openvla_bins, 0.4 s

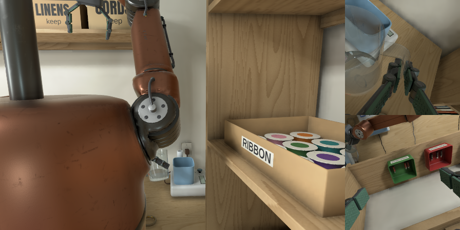R -354 -334 899, -19 89 42, -97 -12 -19, 138. L -38 235 1004, 78 54 31, 41 -8 -91, 8. Camera 634, -2 -99 -17

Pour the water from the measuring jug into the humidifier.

128 128 128 128 128 128 255 178 101 113 95 109 106 0
